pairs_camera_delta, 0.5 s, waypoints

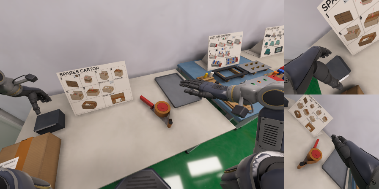R 249 30 475, -16 51 85, -60 -73 33, 30, tips 55 104 74, 27 143 97, 5 153 102, -17 145 98, -40 123 85. L -528 59 542, 11 84 53, 33 47 -82, 96, tips 15 12 123, 21 -105 124, 4 -106 126, -12 -107 122, -28 -104 102. Base. Head -3 47. Camera 1381, 0 -68 -73

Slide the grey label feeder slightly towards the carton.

R: position x=+0 y=+0 z=+0 grip=-1 thumb thumb_x=+0 thumb_y=+0 thumb_z=+0 index index_x=+0 index_y=+0 index_z=+0 middle middle_x=+0 middle_y=-1 middle_z=+1 ring ring_x=+0 ring_y=+0 ring_z=+0 little little_x=+0 little_y=+0 little_z=+0 | L: position x=-63 y=+45 z=+53 rotation rx=-5.7 ry=-3.4 rz=-5.9 thumb thumb_x=+0 thumb_y=+0 thumb_z=+0 middle middle_x=+0 middle_y=+0 middle_z=+0 ring ring_x=+0 ring_y=+0 ring_z=+0 | base forward=+0 left=+0 turn_left=+0.0
